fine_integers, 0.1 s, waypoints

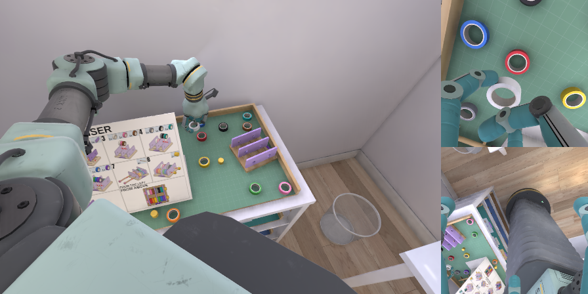R 334 -332 543, 0 0 -100, -99 11 0, 142, tips 0 -82 147, 71 41 147, -71 41 147. L 543 395 96, 5 5 -100, 17 -98 -4, 44, tips 0 -29 102, 28 -15 147, -27 -14 147. Base. Head 29 52. Camera 91 37 685, 54 30 -79, 49 -87 0
33364,-33221,54322,20990,-23335,-62,14210,0,-8185,14667,7073,4082,14673,-7076,4083,14672,54316,39456,9551,-30815,-2655,-892,4422,0,-2853,10245,2767,-1451,14749,-2704,-1422,14692,0,0,0,5118,9016

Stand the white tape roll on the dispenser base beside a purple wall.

33321,-33230,54330,20948,-23350,-114,14210,0,-8180,14669,7068,4079,14675,-7068,4079,14675,54388,36828,10658,-30108,-7742,-837,4104,0,-2838,10234,2481,-1392,14627,-2485,-1389,14634,-1,0,0,5100,9015
